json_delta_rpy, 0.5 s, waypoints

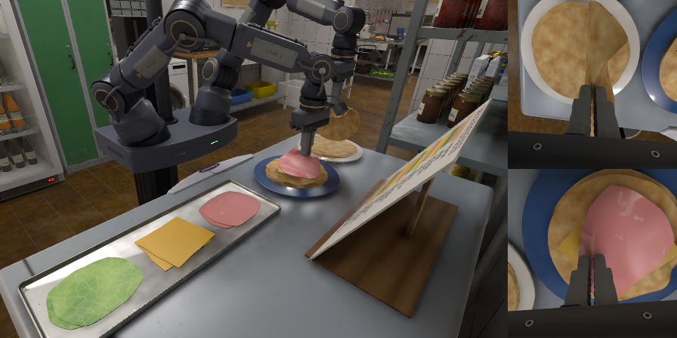R 554 69 71, -1 0 -100, -10 -100 0, 3. L 528 251 172, 0 0 -100, 8 -100 0, 3. Base. Camera 920 -577 402, -57 67 -48, 75 67 4

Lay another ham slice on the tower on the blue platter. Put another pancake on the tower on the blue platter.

{"right": {"position": {"x": 1.1, "y": 9.0, "z": -32.7}, "rotation": {"roll": 0.0, "pitch": -0.4, "yaw": 0.0}, "grip": 0.05}, "left": {"position": {"x": -0.1, "y": -0.1, "z": -0.1}, "grip": 0.05}}
